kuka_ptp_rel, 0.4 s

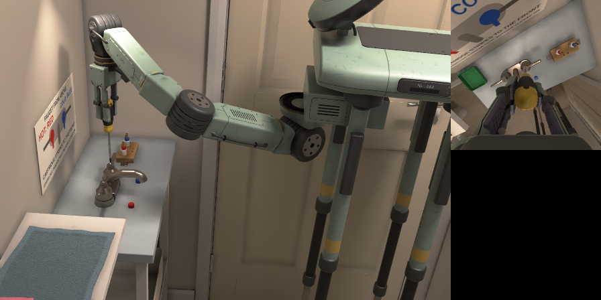R joints -41 109 74 80 73 109 159, 768 -19 242, 0 0 -100, -40 -91 0, 31. Torso joints 617. Camera 331 1394 954, 6 -87 -49, -99 -10 6

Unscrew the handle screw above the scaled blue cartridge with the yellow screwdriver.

PTP_REL {A1 -0.28, A2 -0.75, A3 0.38, A4 1.12, A5 0.40, A6 -0.73, A7 -0.49}
GRIP(21.4)
